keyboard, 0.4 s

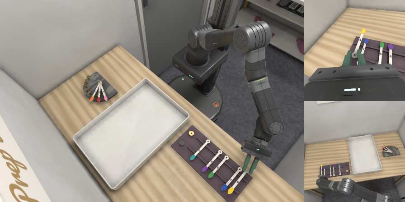R 366 958 167, -35 55 -75, -91 -2 41, 18. Base. Camera 1864, -6 87 49, 100 7 0

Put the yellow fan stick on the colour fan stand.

> a71 r31 w50 i3 q4 j2 x18
